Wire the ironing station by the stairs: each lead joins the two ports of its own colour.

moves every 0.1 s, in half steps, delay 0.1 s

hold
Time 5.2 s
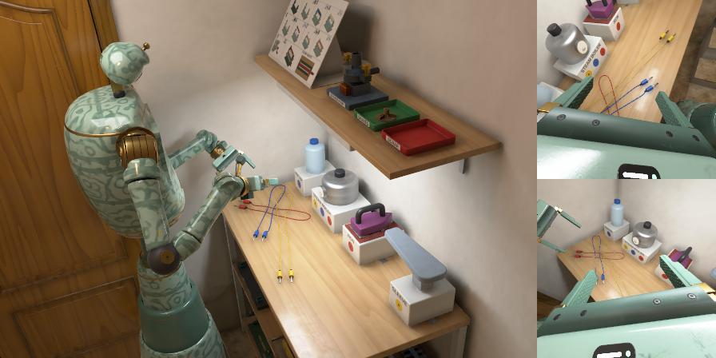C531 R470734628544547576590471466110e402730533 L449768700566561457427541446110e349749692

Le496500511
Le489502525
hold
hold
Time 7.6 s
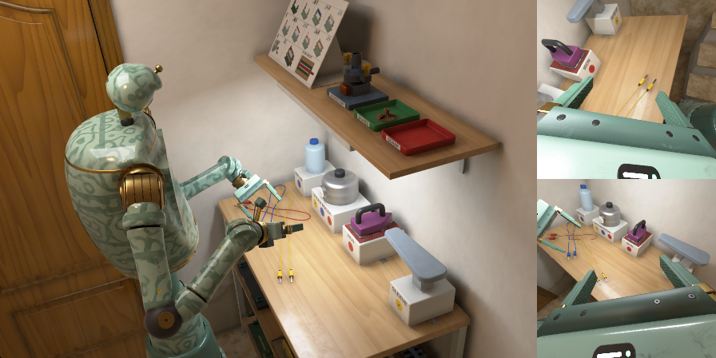C531 R488734563551547572586472458110e411730476 L474768636562562451422541453110e372749643

hold
hold
hold
hold
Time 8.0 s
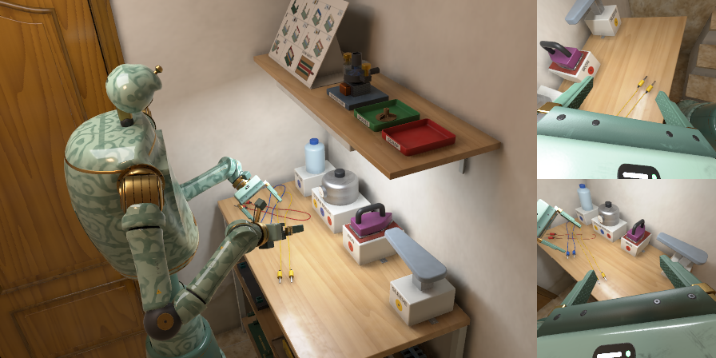C531 R488734562551547572586471458110e411730474 L474768636562561451422541453110e372749640

hold
hold
hold
hold
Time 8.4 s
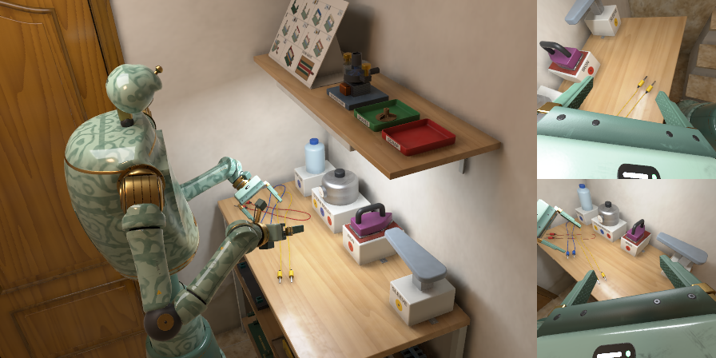C531 R488734562551547572586471458110e411730474 L474768635562561451422541453110e372749640

hold
hold
R501480517505492511460 L500502513515502500460
R502458537508482523460 L501506530533502500460
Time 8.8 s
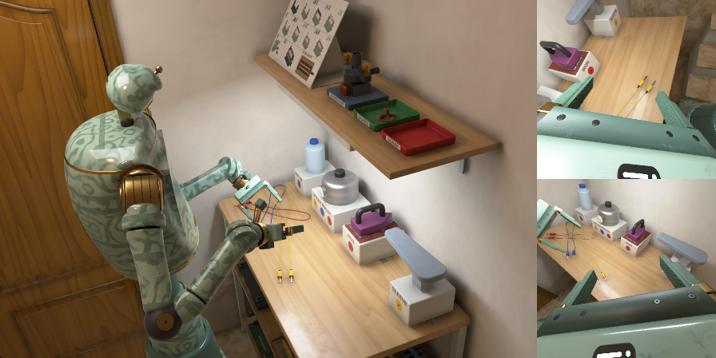C531 R488734562550547572586472458109e411730474 L474768635562562451422541453110e372749640

R502436547509472533460 L506510546551504496460
R498420547506464541460 L509510553563506493460
R493414536497464541500 L513506551568508491500
R488420527486470537500 L516502545568510486500
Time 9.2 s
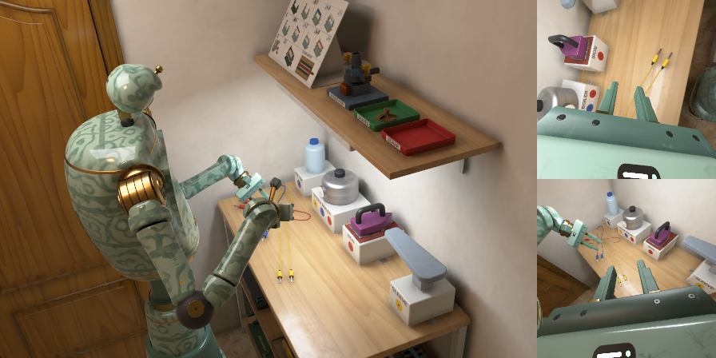C531 R488720572521553582597498476030e431725476 L475770645562574476422558476030e373749643

R488440526471476529500 L520502533565514479500
R489464529457482517500e608424552 L521504517561518474500
R494484529447490500500e595424558 L520512500557526471500
R501494526446498488500e581420555 L516520482555532470500
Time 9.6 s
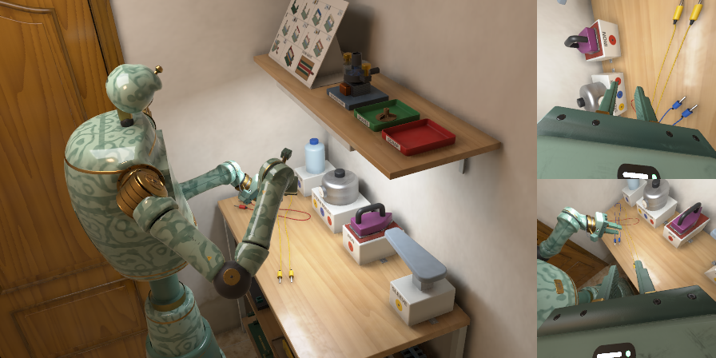C531 R486710577499573569599511490030e455710484 L480771650572569502432571515030e370749646

R507494519459504482500 L507530468549538468500
R509494511474506481500 L498538457543544469500
R504496505488504488500 L489544452538548472500
L482548451534552473500
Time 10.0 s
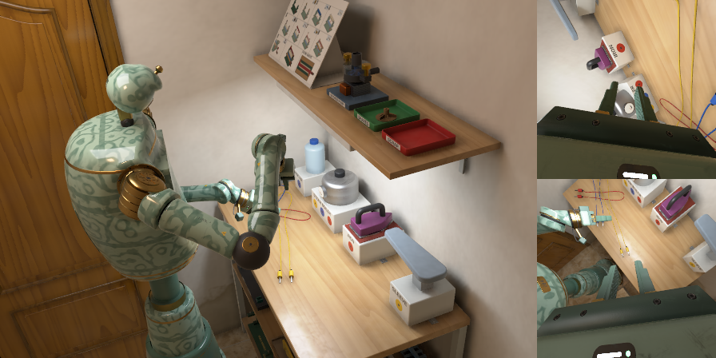C531 R488709581509588546599496487030e468696493 L481777644586551500458571557030e363748654

R500498500 L473548455530556475500
L465546461525560478500
L458540471520562477500
L455532479518564476500
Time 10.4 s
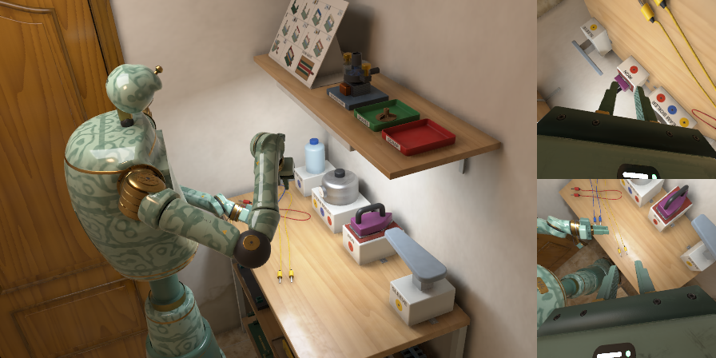C531 R488709581510588546599496487030e469695494 L476787634589538474499560580030e361744669

L455516488514566478500
R500500500 L457500493513568481500
L464482499510568484500e571438582
L470468503509570487500
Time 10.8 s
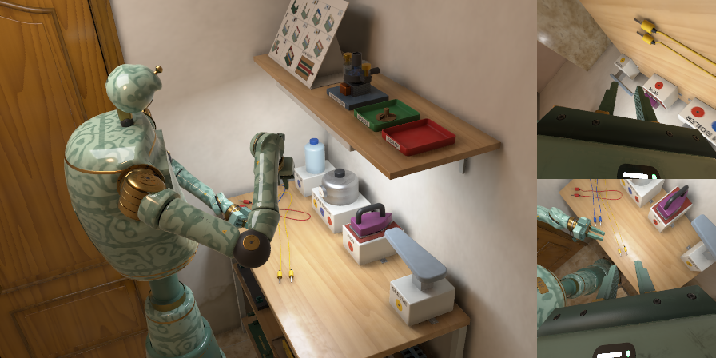C531 R488709581510588546599495487030e469695494 L468789631576530443540548578030e370734688

L477452506510570489500
L481440516513570490500
L486428526519568493500
L486420537526566495500
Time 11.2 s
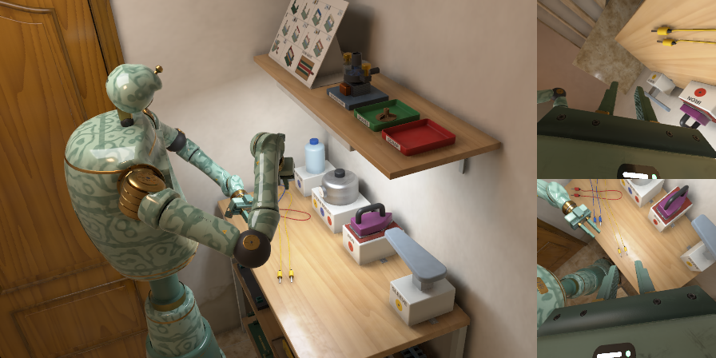C531 R488709581510588546599496487030e469695494 L462779633538532413580535548030e385720701

L485416544533562496500
L484418551541558499500
L480424558548552500500
L478432561555546501500
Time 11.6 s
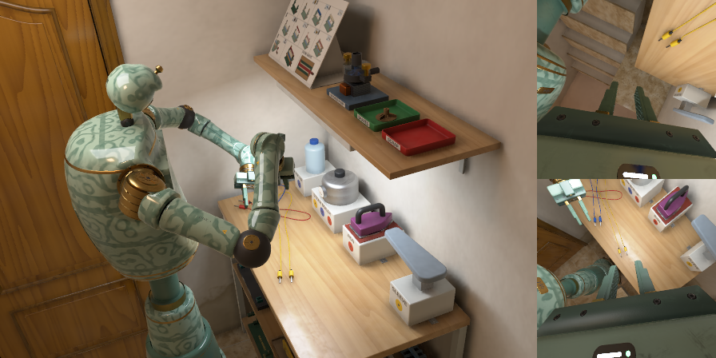C531 R488709581510588546599496487030e469695494 L458762643502554416595525518030e397700710

L474440567561540503500
L473448570563534504500
L470454573566530505500
L468458574567526507500
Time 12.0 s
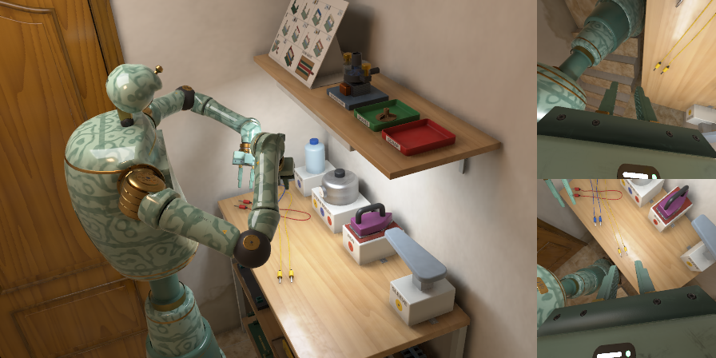C531 R488709581510588546599496487030e469695494 L453751657482584449597522501030e401682713

L465460578567522507500
L464460578570518508500
L464460578570516508500
L465458573566514509500
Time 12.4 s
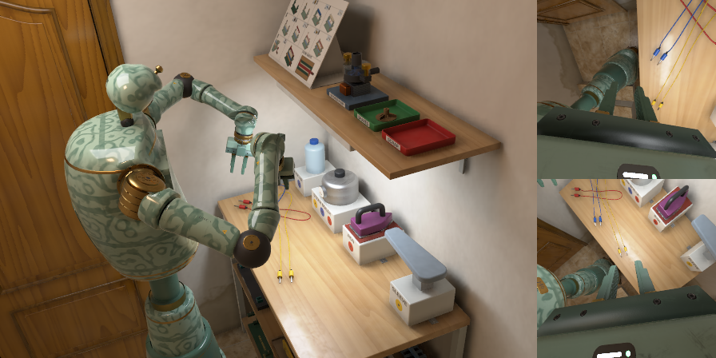C531 R488709581510588546599496487030e469695494 L445743673473596497596527499030e402670713

L471464557553508509500
L478474539536504506500
L487486519519502502500
L496494506
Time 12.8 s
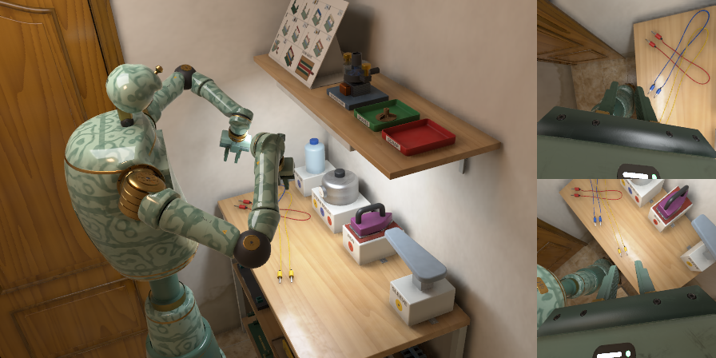C531 R488709581510588546599496487030e469695494 L440737684470591530595531504030e405661712

hold
L499500498501500502500
L499500498
hold
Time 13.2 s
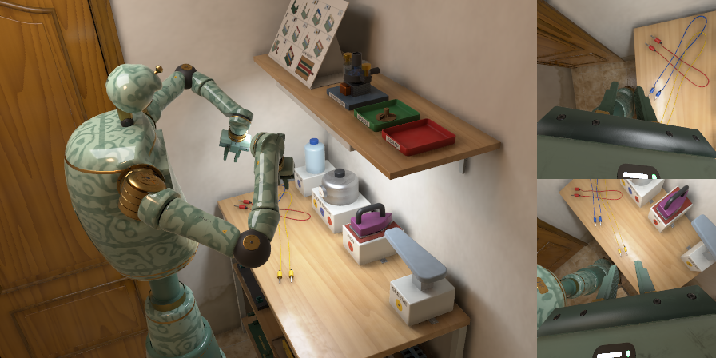C531 R488709581510588546599496487030e469695494 L440737684469590531595531504030e406660711

hold
R498504501 L498504501
R500512500e504500494 L498512501e497518503
R500524500e505504491 L499522498e497532503
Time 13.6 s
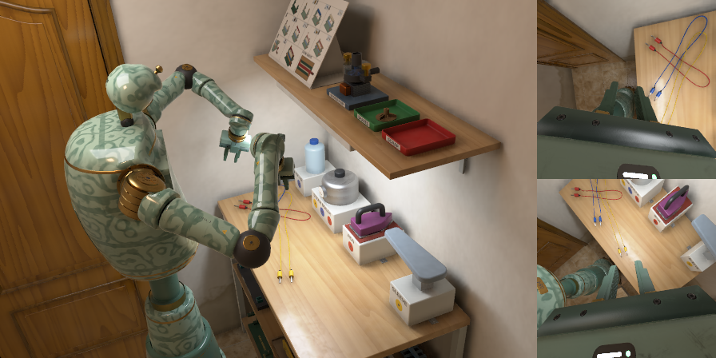C531 R488710581510588546599496487030e469696494 L440738684469590531595532504030e406661711

R499532498498500501500e505514491 L499532498e497542503
R500538500e503524492 L500540500e499548503
R498548501e500532491 L500548500e500554504
R498550501e500534491 L500550500e502552504
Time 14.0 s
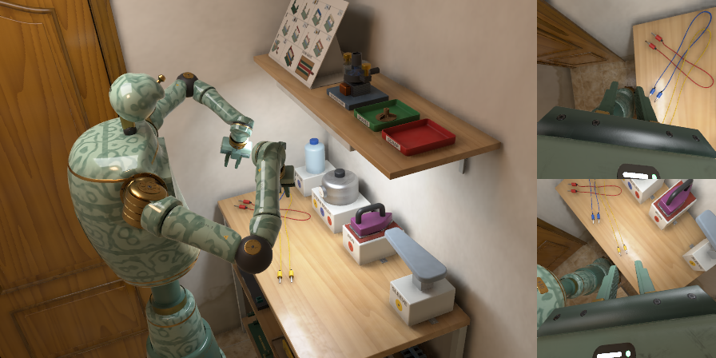C531 R488716581510588546599496487030e469698492 L440744684469590531595531504030e406669712

R499544498e501534493 L500544500e501548502
R499540498e502534495 L499540498e499546503
R500536500e503532497 L499536498e499542503
R498538501e503534497 L498540501e499542503
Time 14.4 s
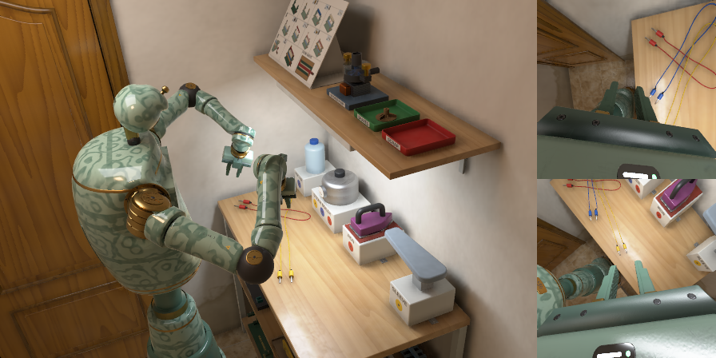C531 R488726581510589545599496487030e470706491 L440754684469590531595532504030e406679712

R498540501e503534497 L498540501e499544503
R500538500e503534497 L500538500e501542502
R499534498e505532496 L500534500e501538502
R499538498e505536496 L500538500e500544504
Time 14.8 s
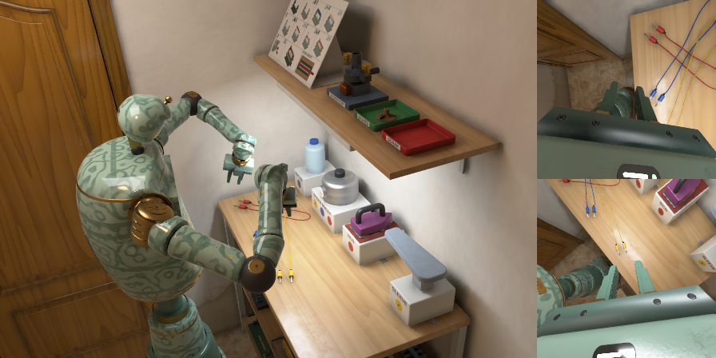C531 R488734581510588546599496487030e470713490 L440762684469590531595532504030e406688713

R500544500e505538496 L500542500e500550504
R500542500e505538497 L499542498e502548504
R500542500e505540497 L497544499e502548504
R498544501e505542497 L498544501e502548504
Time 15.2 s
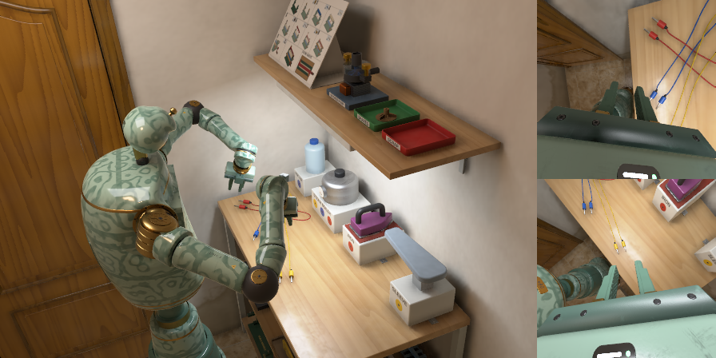C531 R488743581510588546599496486030e471720489 L440771684469590531595532504030e407698713

R498542501501500502500e505540497 L500542500e502548504
R500542500e505538497 L500540500e502548504
R500538500e505538497 L500538500e502546504
R499538498e505536497 L498540501e502544504
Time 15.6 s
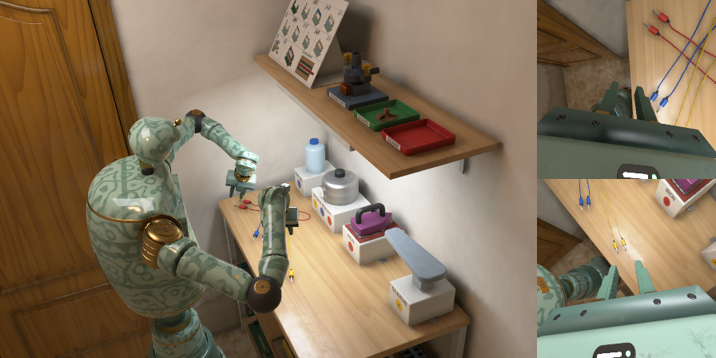C531 R488753581509588546599497486030e472729489 L440781684469590531595532504030e407708714

R499538498e507536497 L499540498e503544505
R499542498e508540498 L499540498e503548505
R500544500e508542498 L500542500e503552505
R498542501e508540498 L500542500e503550505
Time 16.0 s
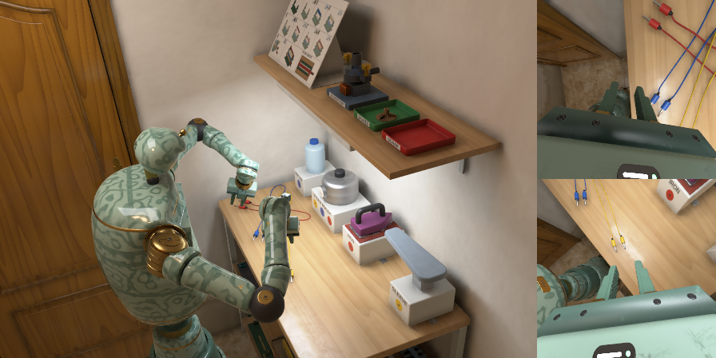C531 R488762581509588546599496486030e474737488 L440790684469590531595531504030e407718715

R498540501e508536498 L498542501e503548505
R497538499e508536498 L498538501e501548506
R499532498e511532499 L499532498e501546506
R500522500e511526499 L499522498e501538506
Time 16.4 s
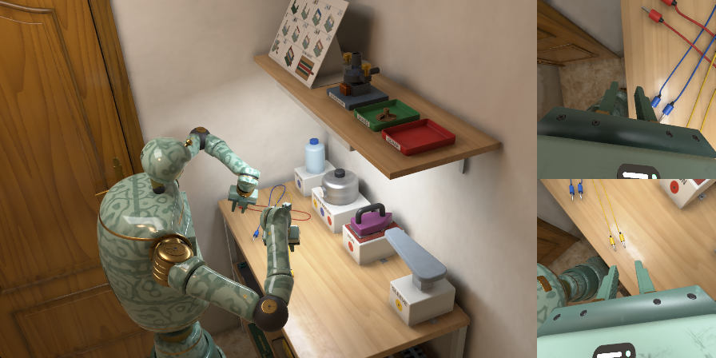C531 R488770581509588546599497487030e475745488 L440798684469590531595532504030e408728717

R498512501499500498500e506514499 L500512500e501524506
Re502502499 L498504501e501512502
hold
R499502498
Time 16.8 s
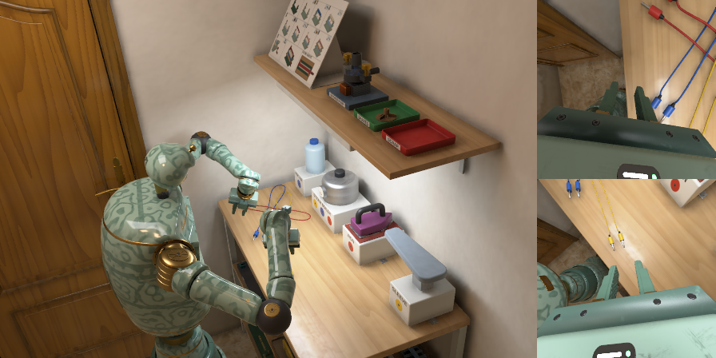C531 R488772581510588546599496487030e477748488 L440800684469590531595531504030e408734717

hold
hold
L506504522503488497500
L510508546505472491500
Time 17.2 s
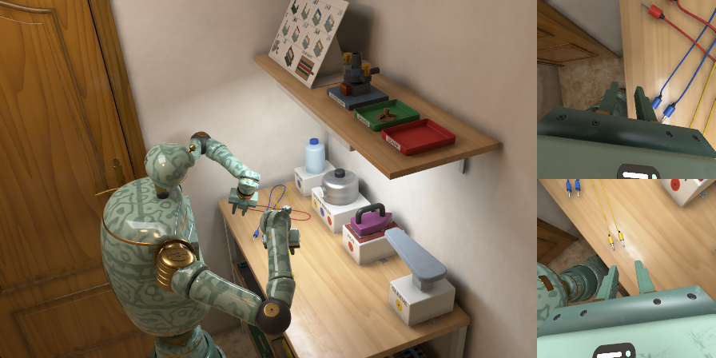C531 R488772581510588546599496486030e477748488 L440801685469590531595531505030e408734717

L520510572508456488500
L525508588511448486500
L527508596516442486500
L527508598516442488500
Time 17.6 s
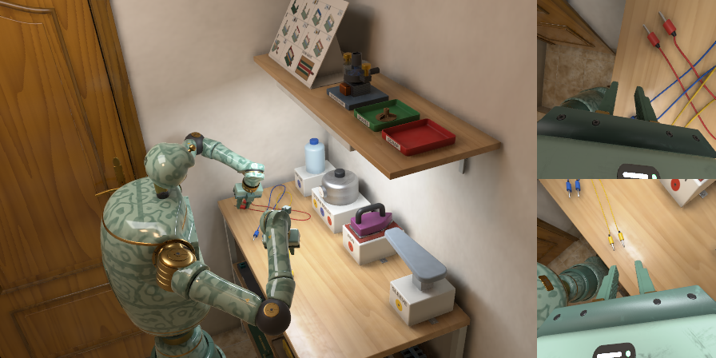C531 R488772581510588546599496486030e477748488 L444802700467591526590522537030e401735719

L527508598517442490500
L525512597519442489500
L519520595520442491500
L514526588520446495500
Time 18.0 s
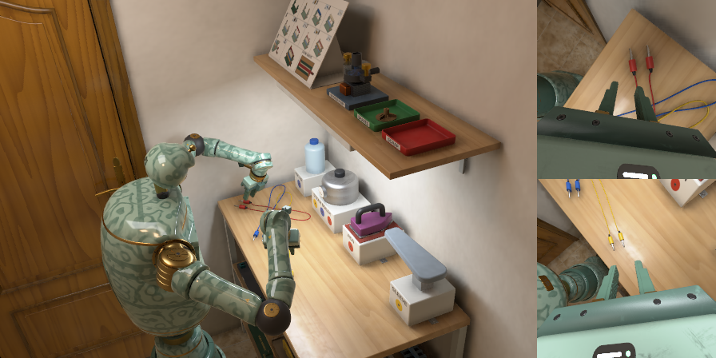C531 R488772581510588546599496486030e477748488 L449805721463590522567509573030e400737720

L507526567516456497500
L500524544513470499500
L498514521506486499500
L499504507
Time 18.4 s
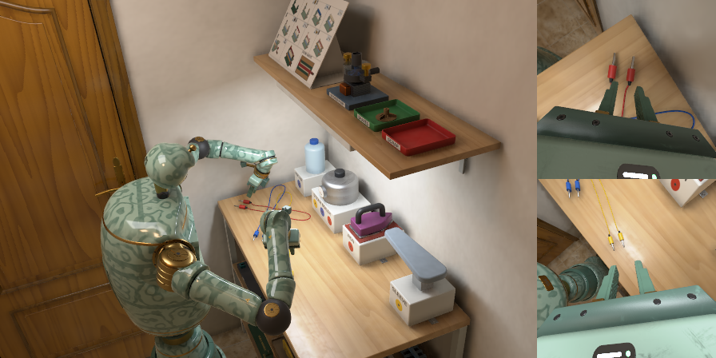C531 R488772581510588545599496486030e477748488 L450810733458589520544501590030e404740719

hold
L500500500502500499500
hold
hold
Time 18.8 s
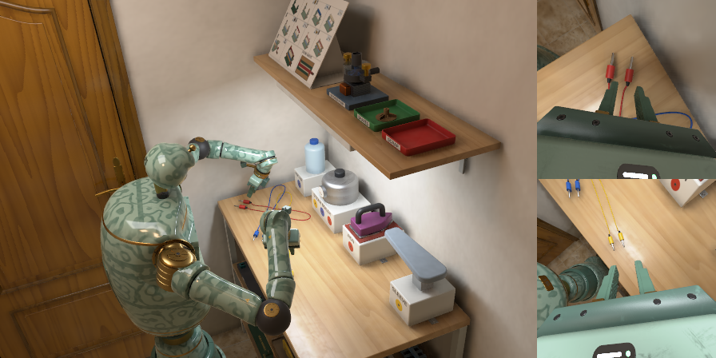C531 R488772581510588545599496486030e477748488 L450810734459589520543500590030e404740718

L493516503500498500500
L487532510
L483542515500496500500
L483544515499496498500
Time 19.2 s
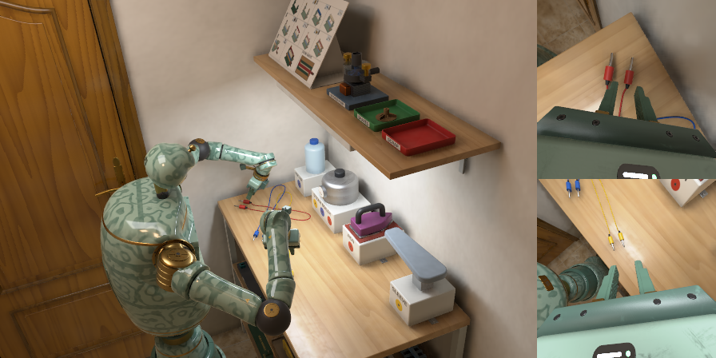C531 R488772581510588546599496486030e477748488 L449815735458589520542500591030e404742718

L484538512499496498500
L486530509
L489524505
L491520504
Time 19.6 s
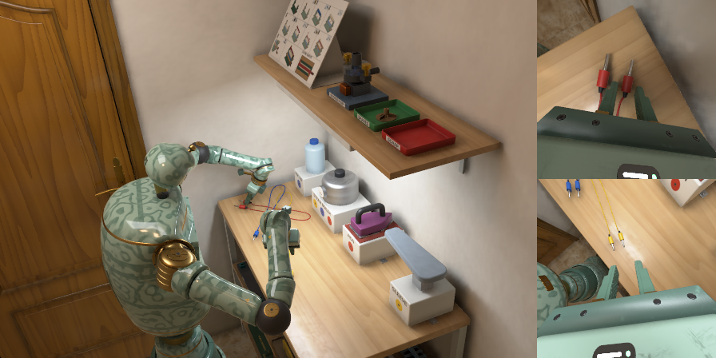C531 R488772581510588546599496486030e477748488 L446822738458589518540500592030e402746718

L495510503
hold
hold
L497502499500500500470
hold
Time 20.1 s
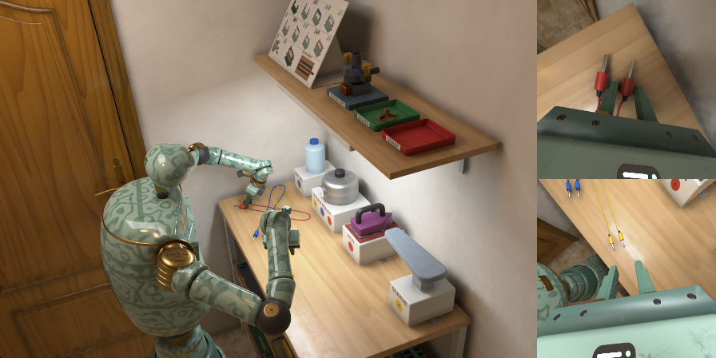C531 R488772581510588546599496486030e477748488 L445824738458589519540500591030e402747718

hold
hold
hold
hold
L503474497
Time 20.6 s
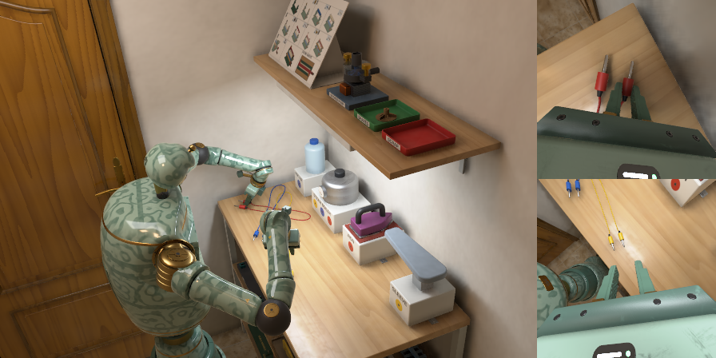C531 R488772581510588546599496486030e477748488 L445824738458589519540500592017e402747718

L508448490500504500500
L522438477500524500500
L536444464499546503500
L546452457501558502500
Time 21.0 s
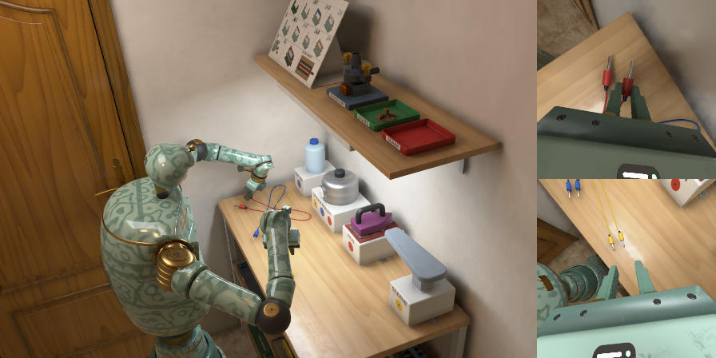C531 R488772581510588545599496486030e477748488 L448815735461589523551500586017e401743719

L551462452500560500500e516474497
L551470448500560500500
L553474447498562501500
L555478444498562501500
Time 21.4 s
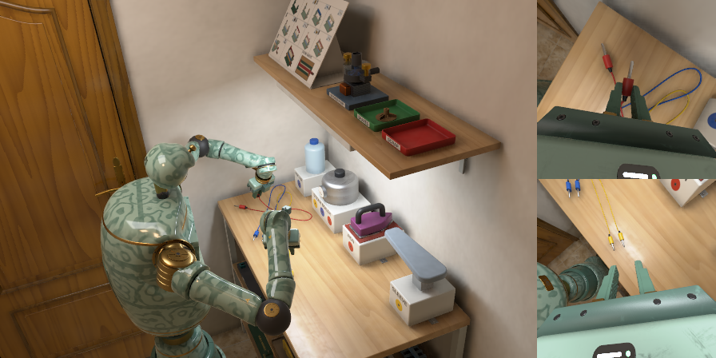C531 R488772581510589545599496486030e477748488 L457808726472589537579500561017e404738718

L555482444499560498500
L557484443499560498500
L556486441499562498500
L558488440500562500500
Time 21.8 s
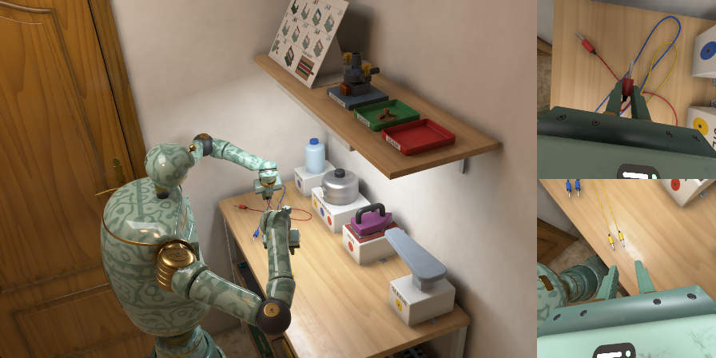C531 R488772581510588545599496486030e477748488 L471803713493589545599500515017e410736717

L558492440500560500500
L558494440499560498500
L559496437499562498500
L559500437499562498500
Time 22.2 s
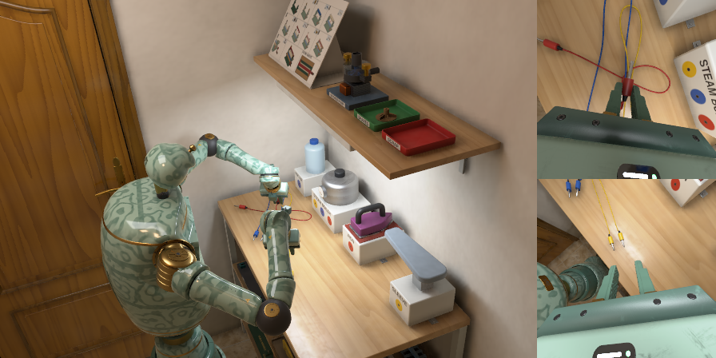C531 R488772581510588545599496486030e477748488 L483802700514589544596500471017e416735714

L559502437497562499500e525498486
L560506439497562499500
L560508439499562498500
L559514442499560498500
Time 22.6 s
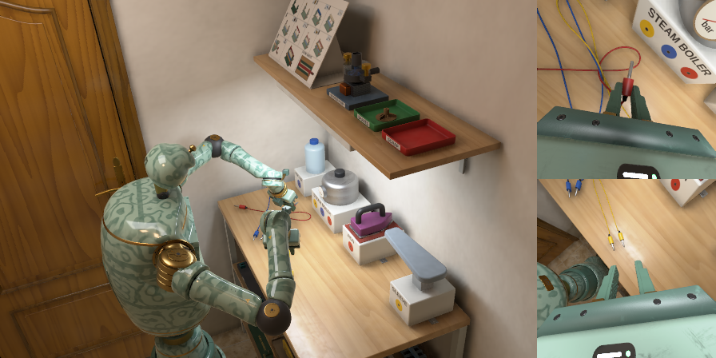C531 R488772581510588545599496486030e477748488 L496803687531589534573500432017e422735711

L560518444499560498500
L562528447499554498500
L560536454499546498500
L548540471500528500500
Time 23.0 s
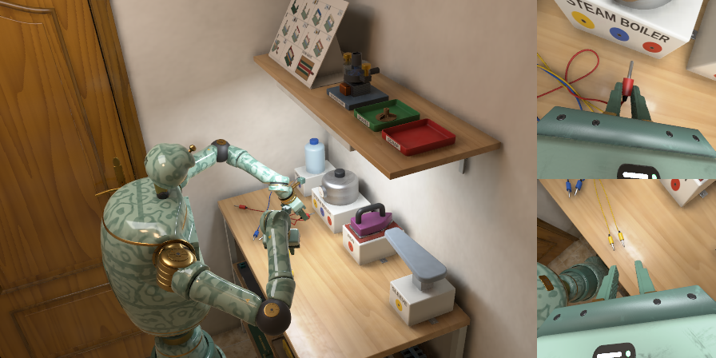C531 R488772581510588545599496486030e477748488 L509807675542589518540500408017e428739706

L534538489
L517524499
L504508500
hold
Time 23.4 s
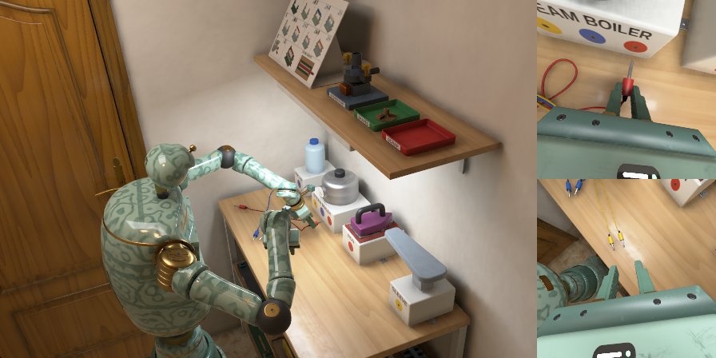C531 R488772581510588545599496486030e477748488 L515814673544589515532500405017e433744702

hold
hold
hold
L513502505500502500500
L528502509
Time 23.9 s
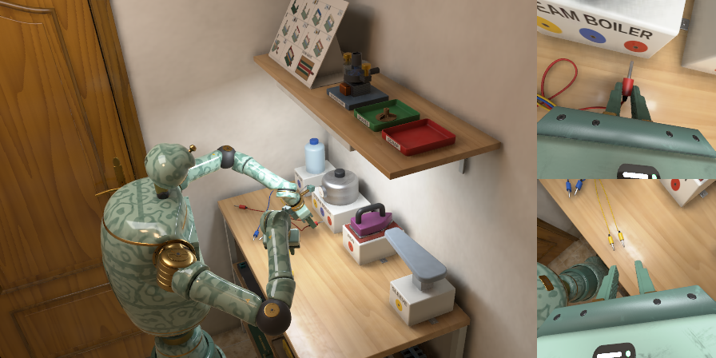C531 R488772581510588546599496486030e477748488 L515814673544589515532500405017e433744702

L528502509
L522500505499500498500
L518498505
L516498506
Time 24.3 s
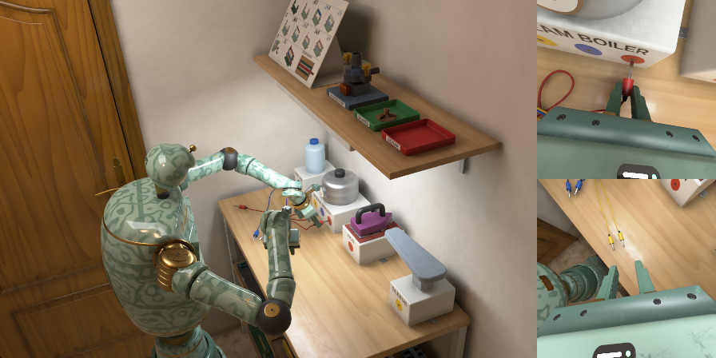C531 R488773581510588545599496486030e477748488 L520815674544589514531500405017e435745699

hold
L505498502
hold
hold
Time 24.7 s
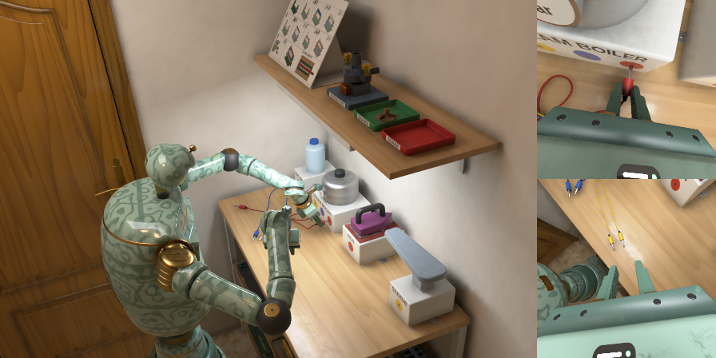C531 R488772581510588545599496486030e477748488 L523815675544589514531500405017e436745698

L500498500
L503498503
L511498506
L521498508
L527498510
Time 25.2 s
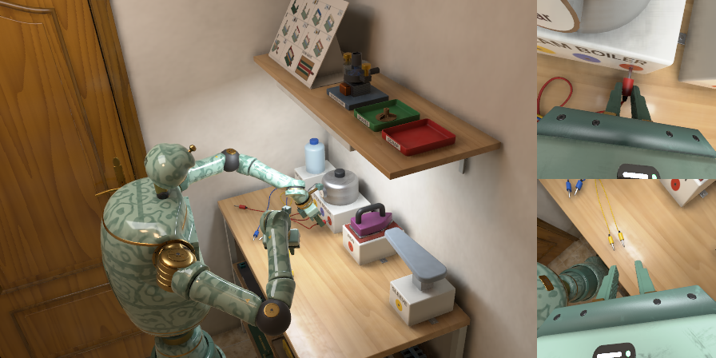C531 R488772581510588546599496486030e477748488 L524815676544589514531499405017e437746698

L532500512
L535500513
L540500515
L538498516
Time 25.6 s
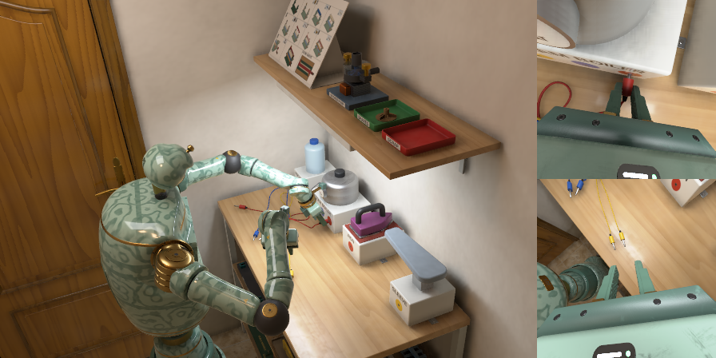C531 R487772581510588546599495487030e477748488 L526815676542590513532499405017e439746695

L522498510
L511498506
L503498503
L498498501
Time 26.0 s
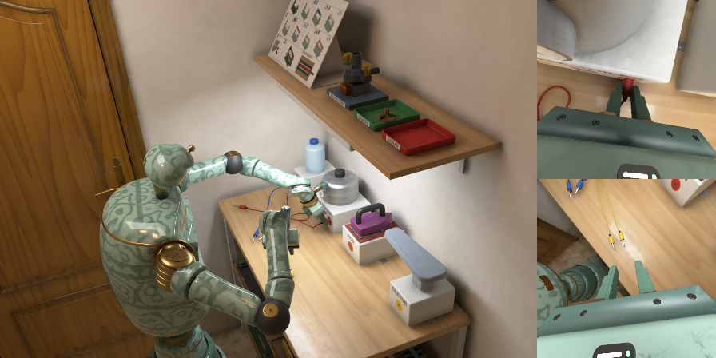C531 R487772581510588546599496486030e477748488 L528815677542590514532500405017e440746694

L497498499
hold
L497496499
hold
hold
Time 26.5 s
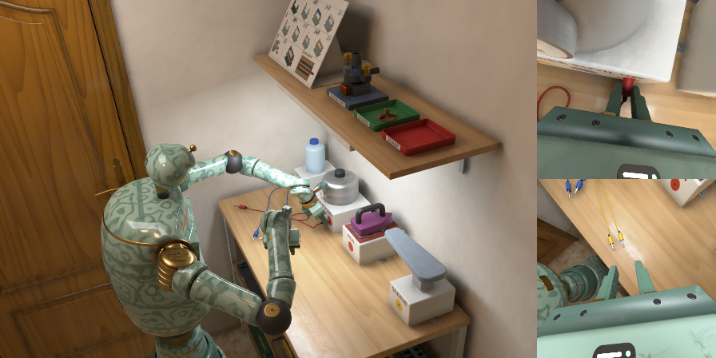C531 R488773581510588545599496486030e477748488 L528815677544589514532499405017e439746695

L497498499502502499514
hold
hold
L498498501
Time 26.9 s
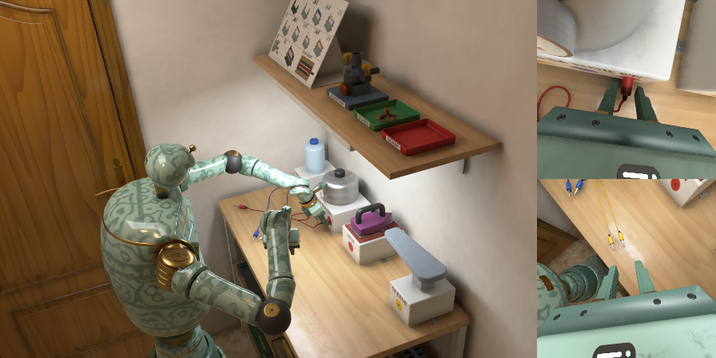C531 R488772581510588546599496486030e477748488 L528815677544589514531500405031e439746695

L496496500
L485478496
L471458494500498500500
L450454497500488500500e473462532
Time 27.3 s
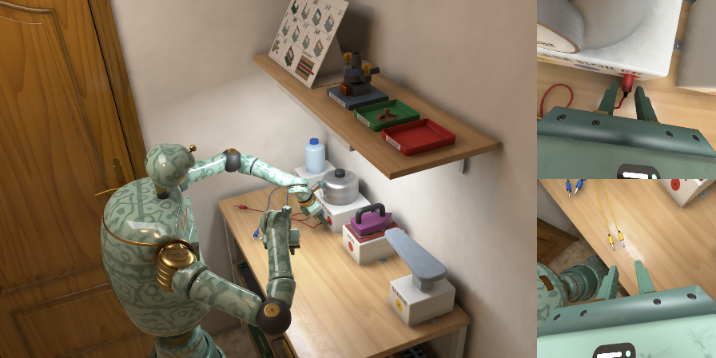C531 R488773581510588546599496486030e477748488 L526812676544589514531500405031e438745696

L433462507498474501500e469464534
L425472519498458501500
L424480531501446502500
L427486538501438502500
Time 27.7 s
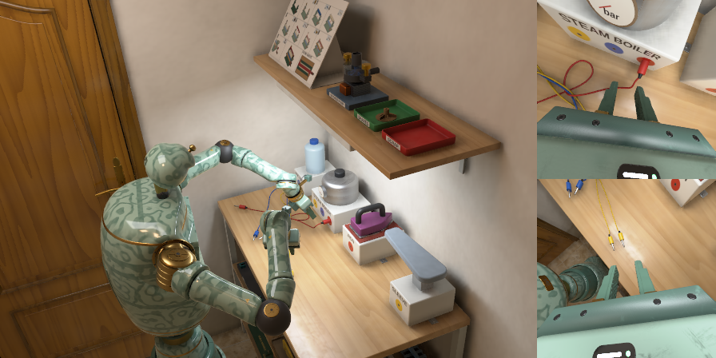C531 R488772581510588546599496486030e477748488 L512805679540589523551499414031e432738703

L428490544501436502500
L428494549499438503500
L429498551499438503500
L429500552501436502500
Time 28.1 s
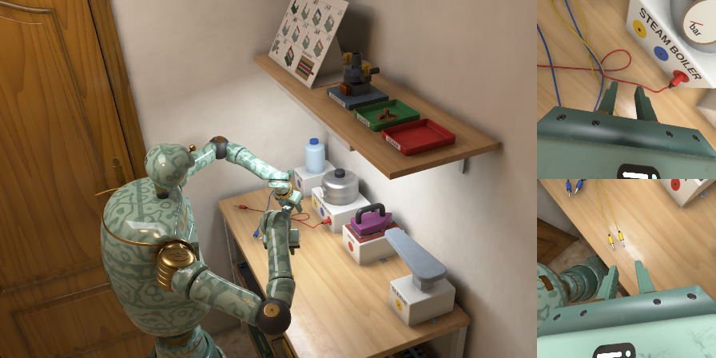C531 R488772581510588546599496486030e477748488 L498803688526589537583499444031e427736707

L431502552501436502500
L431504552501438502500
L432506553501438502500
L434506553501438502500
